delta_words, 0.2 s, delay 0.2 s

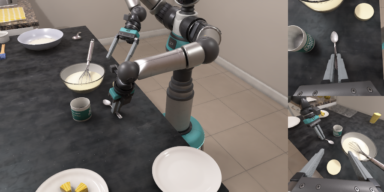R -106 480 981, -38 61 -69, -88 0 48, 80. L -102 597 781, -25 91 34, 81 0 58, 8. Camera 1467, 1 56 83, 100 -1 0

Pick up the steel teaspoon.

R right 0 tipaway 0 L down 4 away 1 tipaway 0 close 8
